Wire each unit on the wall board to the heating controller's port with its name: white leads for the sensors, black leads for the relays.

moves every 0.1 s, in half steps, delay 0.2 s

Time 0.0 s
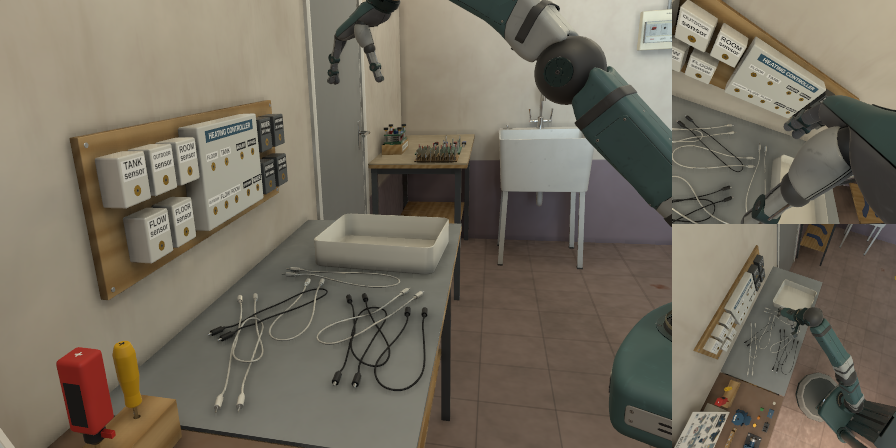C517 R507507521499600499426500568096t515488623i521606624m504606625e585507457

hold
Rm500498500
Ri498500500m500481499
Ri496500500m500456485
Ri495500500m501444462
Rm502457456
Ri498500500m502481467
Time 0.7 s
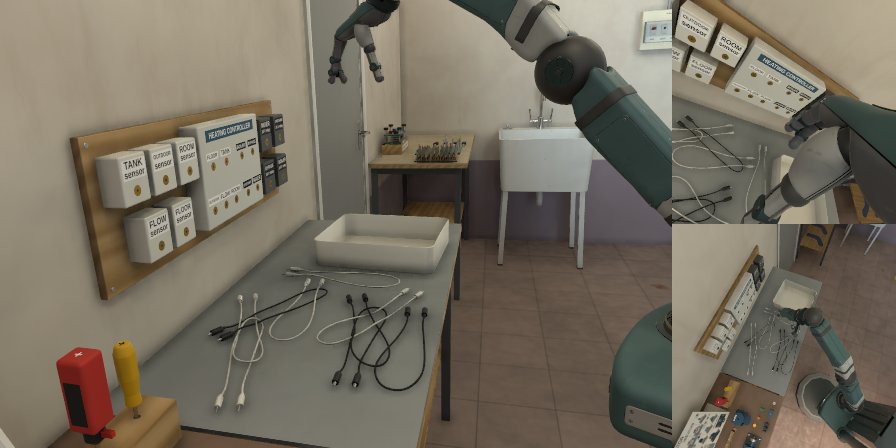C517 R507507521499600499426500568087t515488623i519605624m504574618e585507457

Rm501495486
Rm501498493
Rm500500495
R500496500e500496500
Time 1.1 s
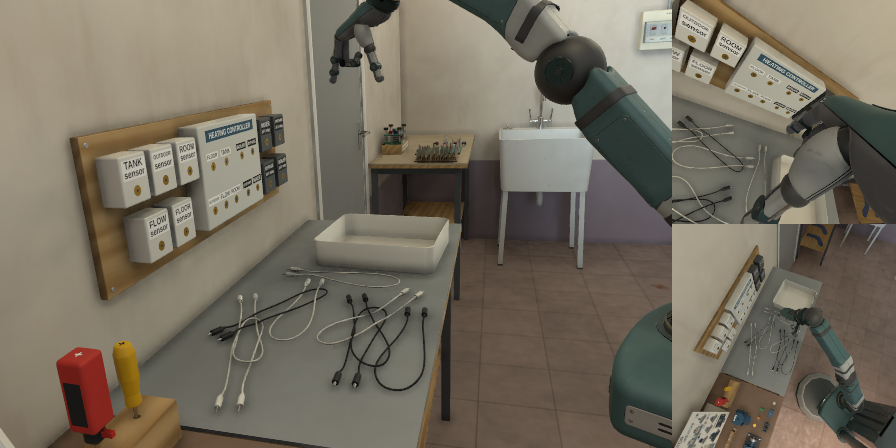C517 R507507521499600499426500568071t515488623i516605624m506543578e585507457

R500486500e500488500
R500474500e500474500
R500464500e500464500
R500454500e490472509
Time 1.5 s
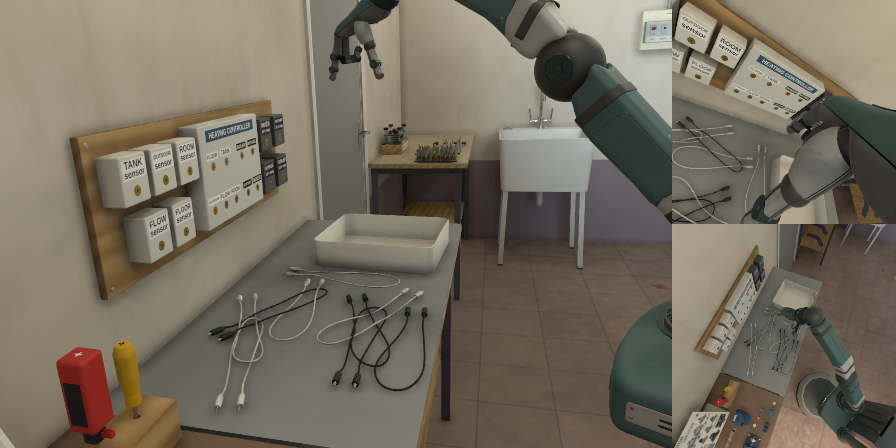C517 R507504521499600499426500568072t515488623i516605624m506544574e585506457

R500446500e476490522
R499454501e485476513
R499460501e500458500
R501454499e499460501
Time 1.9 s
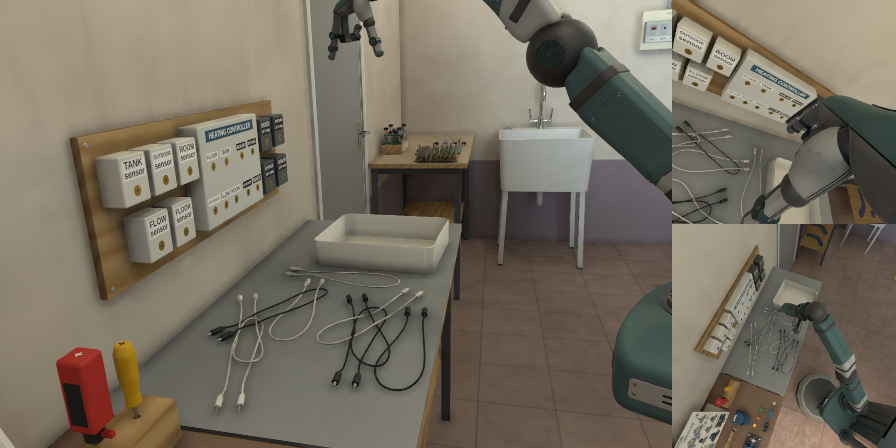C517 R507494521499600499426500568072t515488623i516605624m506544574e582501459

R501454499e499458501
R499458501e501454499
R501456501e500458500
R501456501e501454499
